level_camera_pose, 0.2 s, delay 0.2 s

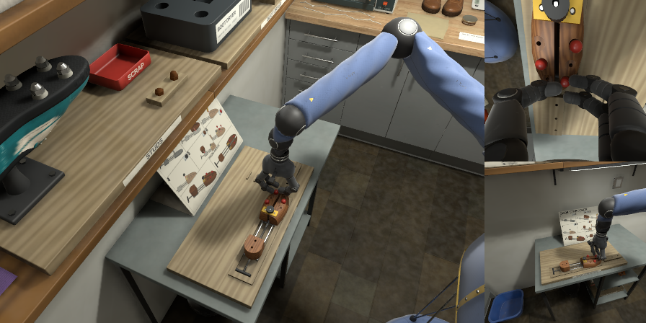R 94 1080 826, -1 100 0, -91 -1 42, 5, tips 0 -17 159, 15 15 160, -15 8 158. Base. Camera 1150, -2 74 67, 100 3 0
R524770457499600500409499542005t500500500i500500500m500500500 B500500500

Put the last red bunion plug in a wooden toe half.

R523771456499600500409499542009t500497500i500502500m500502500
